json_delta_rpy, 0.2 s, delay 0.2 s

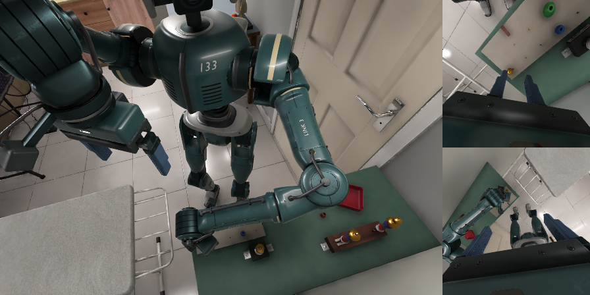R 415 25 1321, 0 0 -100, 0 -100 0, 110. L 453 105 920, -2 1 -100, 43 90 0, 37. Base. Camera 538 243 1609, -52 -22 -82, -29 96 -8

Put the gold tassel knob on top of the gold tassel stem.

{"left": {"position": {"x": 0.3, "y": -1.6, "z": -7.9}, "rotation": {"roll": -0.2, "pitch": 0.1, "yaw": 0.6}}}
